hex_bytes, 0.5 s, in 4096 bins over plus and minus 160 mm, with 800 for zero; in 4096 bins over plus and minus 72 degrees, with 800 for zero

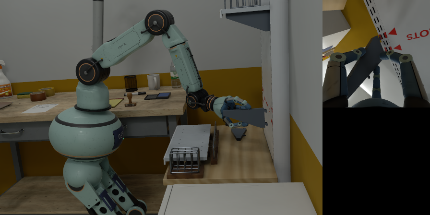R 291 389 1428, 69 14 -71, 49 -82 30, 43, tips 0 -37 146, 15 8 141, -29 18 146. Base. Camera 1337, -2 23 97, 100 9 0

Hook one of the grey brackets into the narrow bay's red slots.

84F85C86380080B7D9CE3800800800800800800800800800800800800
